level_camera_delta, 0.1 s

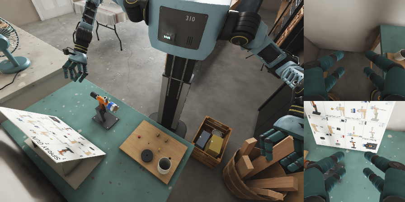R -381 490 570, -26 71 -65, -92 1 38, 36, tips 19 -26 131, 19 26 131, -19 26 131, -19 -26 131. L 394 419 149, -35 71 -62, -87 0 49, 39, tips 19 28 131, 19 -27 131, -19 -27 131, -19 27 131. Base. Camera 1559, 3 75 66, 100 -4 0

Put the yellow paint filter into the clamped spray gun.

R501499499500500500501t500500500i500500500m500500500 L501500499500500500499i500500500m500500500r500500500 B500497496
